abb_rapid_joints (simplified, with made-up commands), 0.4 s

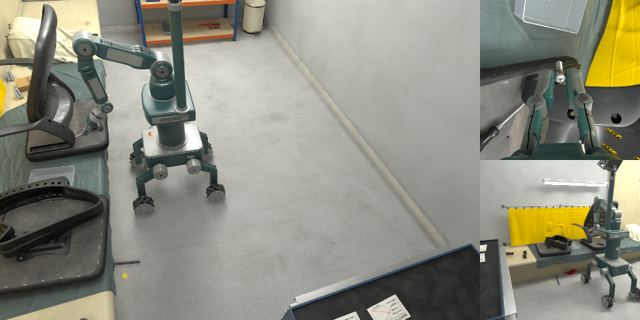R joints -4 59 129 -16 -55 87, 478 77 271, 69 28 -67, 62 25 74, 10. Base. Camera 92 1491 1569, -24 -61 -75, -96 27 9
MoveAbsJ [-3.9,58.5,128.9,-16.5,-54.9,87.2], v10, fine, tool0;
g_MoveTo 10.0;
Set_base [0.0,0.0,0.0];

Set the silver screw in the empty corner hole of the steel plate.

g_MoveTo 7.0;
Set_base [-4.0,126.7,0.6];
